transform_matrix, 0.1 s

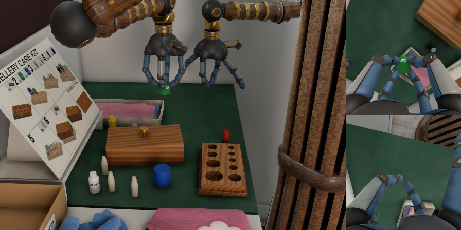R 505 -28 100, 0 0 -100, -32 95 0, 10, tips 0 -15 179, 146 0 157, 0 15 179, -146 0 157. L 464 213 163, 0 0 -100, -75 66 0, 34, tips 0 26 178, 25 0 178, 0 -27 178, -29 0 178. Base. Camera -606 882 652, 75 -49 -44, -55 -83 -1
right matrix: -0.947 -0.321 0.003 0.505 -0.321 0.947 0.000 -0.028 -0.003 -0.001 -1.000 0.100; gripper: 0.010; thumb: 0.000 -0.015 0.179; index: 0.146 0.000 0.157; middle: 0.000 0.015 0.179; ring: -0.146 0.000 0.157
left matrix: -0.663 -0.749 0.002 0.464 -0.749 0.663 0.002 0.213 -0.003 0.000 -1.000 0.163; gripper: 0.034; thumb: 0.000 0.026 0.178; index: 0.025 0.000 0.178; middle: 0.000 -0.027 0.178; ring: -0.029 0.000 0.178
base: 0.000 0.000 0.000

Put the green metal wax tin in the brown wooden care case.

left matrix: -0.663 -0.748 0.001 0.464 -0.748 0.663 0.002 0.213 -0.002 0.000 -1.000 0.163; gripper: 0.019; thumb: 0.000 0.013 0.171; index: 0.007 0.000 0.168; middle: 0.000 -0.007 0.168; ring: -0.008 0.000 0.167
base: 0.000 0.000 0.003
